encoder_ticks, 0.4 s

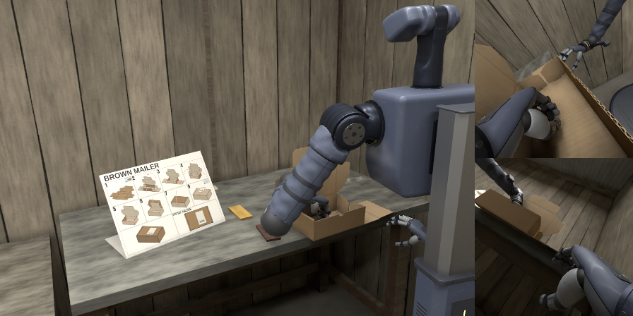R joints -21 11 -3 68 -28 62 30, 365 -166 741, 74 50 -45, 37 25 89, 69, tips 15 5 124, 21 89 125, 4 89 125, -12 90 122, -27 89 109. L joints 10 32 -28 101 -111 68 130, 410 120 817, -7 -13 -99, -26 96 -11, 4, tips 16 -41 123, 21 -61 126, 4 -59 124, -12 -60 122, -27 -62 109. Torso joints 769. Base. Camera -893 743 1522, 93 -22 -30, -24 -97 -4
1815,2178,2015,2825,1729,2754,2387,69,15,5,124,21,89,125,4,89,125,-12,90,122,-27,89,109,2161,2418,1728,3197,787,2818,3532,4,16,-41,123,21,-61,126,4,-59,124,-12,-60,122,-27,-62,109,769,0,0,2048

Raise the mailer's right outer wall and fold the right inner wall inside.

1857,2266,1958,2885,1697,2717,2499,75,15,2,124,21,92,125,4,92,125,-12,93,122,-27,92,108,2160,2417,1726,3181,790,2818,3519,31,14,-16,127,21,-59,125,4,-64,127,-12,-60,122,-27,-62,109,768,0,0,2047
